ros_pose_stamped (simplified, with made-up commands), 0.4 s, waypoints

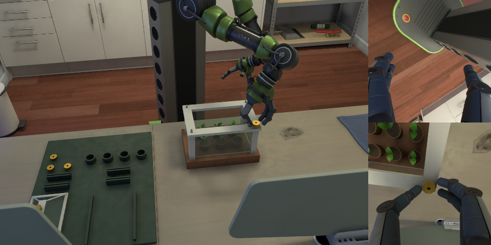R 570 -107 930, 0 1 -100, 20 98 1, 29, tips 0 -24 145, 12 22 147, -12 22 146. L 78 218 704, -28 -20 -94, -77 -53 34, 126, tips 0 75 145, 12 -74 147, -12 -74 147. Base. Camera 1199 -756 1640, -67 39 -63, 52 85 -3
right_pose: {position: {x: 0.5701, y: -0.1070, z: 0.9300}, orientation: {x: -0.100, y: -0.995, z: -0.006, w: 0.002}}
right_gripper: {position: 0.0287}
right_thumb: {thumb_x: 0.0000, thumb_y: -0.0236, thumb_z: 0.1450}
right_index: {index_x: 0.0115, index_y: 0.0222, index_z: 0.1465}
right_middle: {middle_x: -0.0115, middle_y: 0.0221, middle_z: 0.1462}
left_pose: {position: {x: 0.0782, y: 0.2178, z: 0.7037}, orientation: {x: 0.872, y: -0.458, z: -0.080, w: 0.154}}
left_gripper: {position: 0.1261}
left_thumb: {thumb_x: 0.0000, thumb_y: 0.0752, thumb_z: 0.1454}
left_index: {index_x: 0.0115, index_y: -0.0741, index_z: 0.1465}
left_middle: {middle_x: -0.0115, middle_y: -0.0741, middle_z: 0.1465}
base: {forward: 0.0000, left: 0.0000, turn_left: 0.000}

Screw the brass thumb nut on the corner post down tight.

right_pose: {position: {x: 0.5697, y: -0.1077, z: 0.9302}, orientation: {x: 0.385, y: -0.923, z: -0.003, w: -0.001}}
right_gripper: {position: 0.0282}
right_thumb: {thumb_x: 0.0000, thumb_y: -0.0231, thumb_z: 0.1450}
right_index: {index_x: 0.0115, index_y: 0.0228, index_z: 0.1465}
right_middle: {middle_x: -0.0115, middle_y: 0.0222, middle_z: 0.1461}
left_pose: {position: {x: 0.0782, y: 0.2176, z: 0.7039}, orientation: {x: 0.872, y: -0.458, z: -0.081, w: 0.151}}
base: {forward: 0.0000, left: -0.0001, turn_left: 0.000}
